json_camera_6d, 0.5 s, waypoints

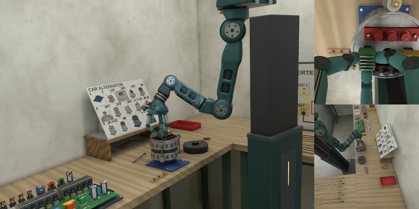R 11 135 1445, 6 100 8, 95 -9 31, 23, tips 0 -20 151, 19 11 151, -15 9 151. Base. Camera 552, -6 -98 -18
{"arm": {"position": [0.011, 0.135, 1.445], "rotation": [-0.312, -0.052, 0.949, 0.948, -0.085, 0.307], "gripper": 0.023, "thumb": [0.000, -0.020, 0.151], "index": [0.019, 0.011, 0.151], "middle": [-0.015, 0.009, 0.151]}, "base": [0.000, 0.000, 0.000]}

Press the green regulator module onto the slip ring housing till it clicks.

{"arm": {"position": [0.011, 0.136, 1.444], "rotation": [-0.318, -0.109, 0.942, 0.947, -0.093, 0.308], "gripper": 0.008, "thumb": [0.000, -0.001, 0.142], "index": [-0.004, -0.002, 0.137], "middle": [0.007, -0.004, 0.137]}, "base": [0.000, 0.000, 0.000]}
